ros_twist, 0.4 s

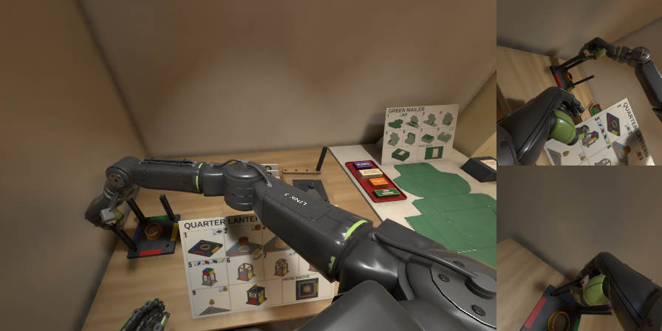R 540 185 172, 1 1 -100, 30 95 1, 1, tips 16 36 124, 16 59 125, 7 45 62, -10 43 56, -22 41 51. L 273 101 151, 42 -90 8, -88 -39 26, 26, tips 15 -27 124, 21 -67 125, 4 -67 126, -12 -68 122, -27 -70 109. Base. Camera 96 -36 681, 67 -34 -66, -45 -89 0

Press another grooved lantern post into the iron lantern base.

right_twist: {linear: {x: 0.000, y: 0.000, z: 0.000}, angular: {x: 0.00, y: 0.00, z: 0.00}}
right_gripper: {position: 0.000}
right_thumb: {thumb_x: -0.003, thumb_y: -0.001, thumb_z: 0.000}
right_index: {index_x: 0.000, index_y: 0.000, index_z: 0.000}
right_middle: {middle_x: 0.000, middle_y: 0.000, middle_z: 0.000}
right_ring: {ring_x: 0.000, ring_y: 0.000, ring_z: 0.000}
right_little: {little_x: 0.000, little_y: 0.000, little_z: 0.000}
left_twist: {linear: {x: 0.000, y: 0.000, z: 0.000}, angular: {x: 0.00, y: 0.00, z: 0.00}}
left_gripper: {position: 0.025}
left_thumb: {thumb_x: 0.000, thumb_y: 0.000, thumb_z: 0.000}
left_index: {index_x: 0.000, index_y: 0.000, index_z: 0.000}
left_middle: {middle_x: 0.000, middle_y: 0.000, middle_z: 0.000}
left_ring: {ring_x: 0.000, ring_y: 0.000, ring_z: 0.000}
left_little: {little_x: 0.000, little_y: 0.000, little_z: 0.000}
cmd_vel: {linear: {x: 0.000, y: 0.000}, angular: {z: 0.000}}
